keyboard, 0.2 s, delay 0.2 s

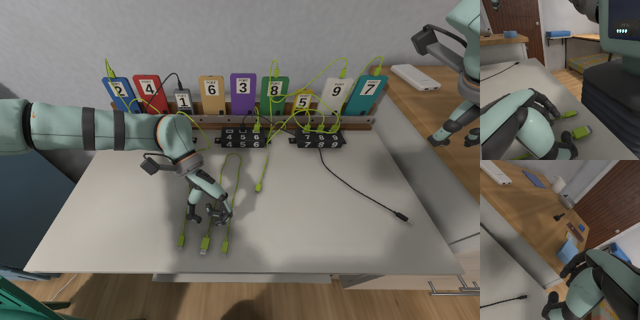R 326 220 207, 0 100 0, 100 0 -1, 15, tips 14 20 91, 14 59 92, 6 36 62. L -67 400 156, -12 74 -66, -99 -5 12, 15, tips 14 -20 90, 14 -59 92, 5 -37 62. Base. Head 0 33. Camera 435, 0 77 64, 100 0 0

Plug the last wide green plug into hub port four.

L> a2 f13 s10 l1 x1
